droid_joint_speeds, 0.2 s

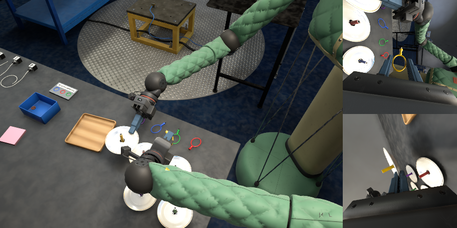R joints 29 15 -37 86 57 -36 65, 897 60 113, 57 74 -36, -30 -22 -93, 3. L joints 60 41 -73 77 -49 84 -23, 792 176 186, -46 -75 -48, -48 -25 84, 39. Torso joints 835. Camera 879 631 887, -14 -62 -77, -98 22 0

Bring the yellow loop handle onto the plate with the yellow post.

[-0.03, 0.01, 0.02, 0.03, -0.01, 0.04, -0.01, 1.00, 0.12, -0.04, -0.11, -0.01, -0.02, -0.18, 0.74, 0.73, 0.000]
